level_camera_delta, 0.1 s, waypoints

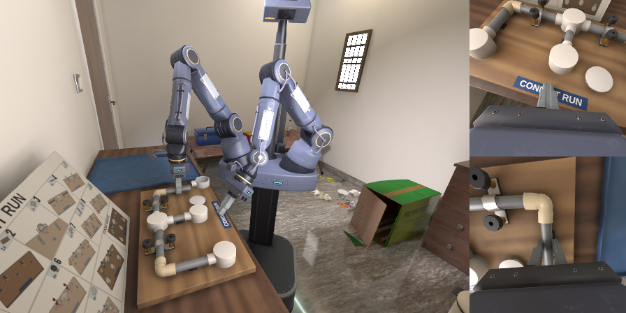R -210 438 744, -3 100 -1, -36 0 93, 19. L -29 442 612, -54 75 -38, -58 0 81, 0. Base. Camera 478, 1 36 93, 100 -4 0

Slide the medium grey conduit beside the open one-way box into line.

R507501501501499497481 L498517500502500498500 B500500500
